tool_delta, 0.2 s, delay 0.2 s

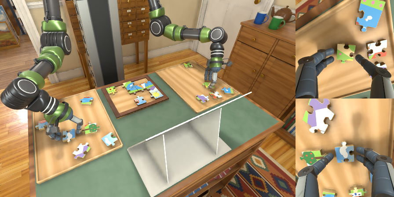R -306 556 397, -1 100 -1, -95 -1 -32, 55, tips 0 -37 145, 12 36 146, -12 36 147. L 348 548 739, 1 100 1, -5 1 -100, 52, tips 0 35 145, 12 -34 146, -12 -34 146. Base. Camera 585, 1 68 74, 100 -2 0

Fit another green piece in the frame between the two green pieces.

R500500506500500500487t500506500i500494500m500494500 L500500500500500500501t500500500i500500500m500500500 B500500500
